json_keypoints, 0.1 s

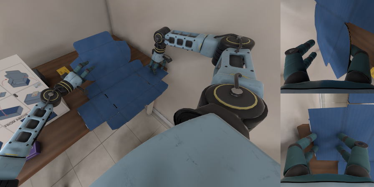R 462 -474 798, 0 0 -100, -7 100 0, 50, tips 18 -33 131, 19 33 131, -19 33 131, -19 -33 131. L 623 -92 893, 49 -86 -14, 44 39 -81, 60, tips 19 39 131, 19 -38 131, -19 -37 131, -19 38 131. Base. Head -39 55. Camera 106 -43 1292, 44 -36 -82, -63 -78 0
{"right": {"points": [461.5, -474.1, 917.5, 463.9, -509.4, 797.6, 459.2, -439.2, 797.4], "thumb": [18.4, -33.4, 131.3], "index": [18.6, 33.2, 131.2], "middle": [-18.6, 33.2, 131.2], "ring": [-18.6, -33.0, 131.3]}, "left": {"points": [563.5, 10.6, 910.4, 640.2, -76.9, 860.7, 605.1, -108.0, 925.6], "thumb": [18.7, 38.5, 131.1], "index": [18.6, -37.7, 131.3], "middle": [-18.6, -37.4, 130.7], "ring": [-18.6, 38.3, 131.0]}, "base": [0.0, 0.0, 0.000], "head": [-0.678, 0.967]}

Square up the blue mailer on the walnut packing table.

{"right": {"points": [461.3, -474.2, 904.0, 463.2, -508.7, 784.1, 458.5, -440.1, 784.0], "thumb": [18.6, -32.9, 130.9], "index": [18.6, 32.2, 131.1], "middle": [-18.6, 31.6, 131.7], "ring": [-18.6, -34.0, 131.3]}, "left": {"points": [548.9, 22.8, 924.2, 612.9, -81.9, 891.5, 548.4, -103.3, 939.1], "thumb": [18.5, 39.1, 130.5], "index": [18.6, -39.7, 131.3], "middle": [-18.6, -39.3, 130.7], "ring": [-18.6, 39.2, 131.0]}, "base": [-0.1, -0.1, 0.000]}
